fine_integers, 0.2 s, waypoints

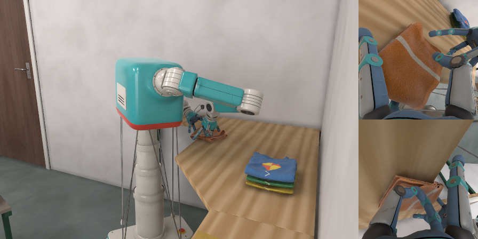R 318 -54 37, 7 48 -87, -13 87 47, 0, tips 0 -4 120, 80 0 121, 0 3 119, -82 0 119. L 352 53 35, 29 -81 -50, 11 -50 86, 72, tips 0 42 123, 93 0 111, 0 -43 123, -96 0 108. Base. Camera -415 -1393 564, 38 88 -28, 92 -39 0
31845,-5363,3683,-1731,29410,7526,0,0,-369,12037,8000,0,12058,0,308,11862,-8154,0,11910,35170,5265,3514,20890,2916,2478,7172,0,4240,12304,9327,0,11114,0,-4272,12280,-9615,0,10828,0,0,0

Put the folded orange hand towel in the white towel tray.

32510,-6515,3748,-1740,29416,7539,0,0,1695,10398,8407,0,11775,0,-2330,9442,-7754,0,12116,35091,5220,3472,20891,2915,2480,7180,0,4237,12309,9644,0,10800,0,-4241,12274,-9645,0,10801,-30,1,-4
